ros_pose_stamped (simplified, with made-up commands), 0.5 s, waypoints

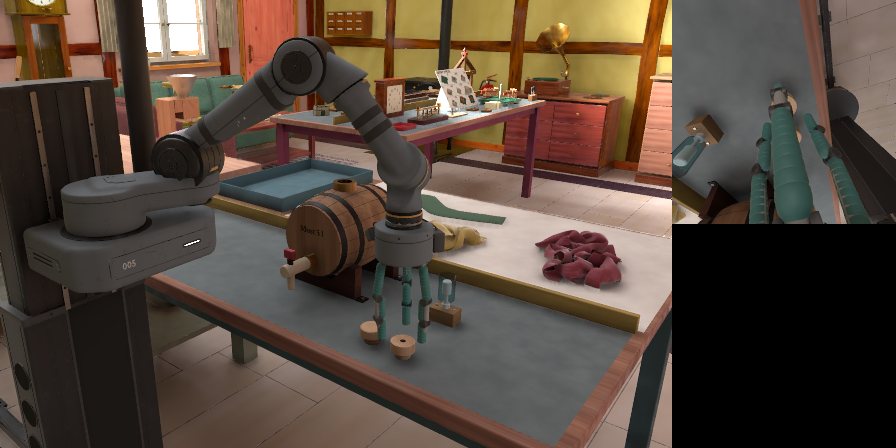R 501 298 858, 3 1 -100, 42 -91 1, 66. Base. Camera 993 -514 1382, -59 74 -32, 78 62 0
pose: {position: {x: 0.5014, y: 0.2984, z: 0.8585}, orientation: {x: 0.977, y: 0.213, z: 0.018, w: 0.001}}
gripper: {position: 0.0663}
base: {forward: 0.0000, left: 0.0000, turn_left: 0.000}

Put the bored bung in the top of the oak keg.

pose: {position: {x: 0.5016, y: 0.2984, z: 0.8317}, orientation: {x: 0.978, y: 0.209, z: 0.004, w: 0.002}}
base: {forward: -0.0001, left: 0.0000, turn_left: 0.000}
